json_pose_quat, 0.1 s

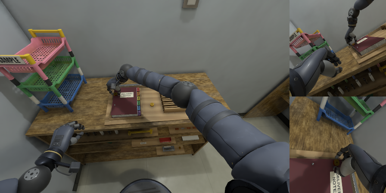R 661 108 63, 0 0 -100, 54 84 0, 16, tips 10 25 124, 21 67 125, 7 45 70, -10 42 61, -22 40 55. L 406 248 102, 55 -14 -82, -83 4 -56, 8, tips 15 -35 124, 21 -58 126, 4 -58 125, -12 -59 122, -28 -61 109. Base. Head -8 48. Camera 128 -10 612, 66 -9 -75, -13 -99 0
{"right": {"position": [0.661, 0.108, 0.063], "rotation": [0.001, -0.281, -0.960, 0.002], "gripper": 0.016, "thumb": [0.010, 0.025, 0.124], "index": [0.021, 0.067, 0.125], "middle": [0.007, 0.045, 0.070], "ring": [-0.010, 0.042, 0.061], "little": [-0.022, 0.040, 0.055]}, "left": {"position": [0.406, 0.248, 0.102], "rotation": [0.162, -0.646, 0.702, -0.252], "gripper": 0.008, "thumb": [0.015, -0.035, 0.124], "index": [0.021, -0.058, 0.126], "middle": [0.004, -0.058, 0.125], "ring": [-0.012, -0.059, 0.122], "little": [-0.028, -0.061, 0.109]}, "base": [0.000, 0.000, 0.000], "head": [-0.133, 0.845]}

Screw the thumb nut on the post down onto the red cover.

{"right": {"gripper": 0.006, "thumb": [-0.001, 0.033, 0.124], "index": [0.031, 0.060, 0.125], "middle": [0.007, 0.045, 0.069], "ring": [-0.010, 0.042, 0.062], "little": [-0.021, 0.040, 0.055]}, "left": {"position": [0.406, 0.247, 0.102], "index": [0.021, -0.057, 0.125], "ring": [-0.012, -0.060, 0.122]}, "head": [-0.132, 0.842]}
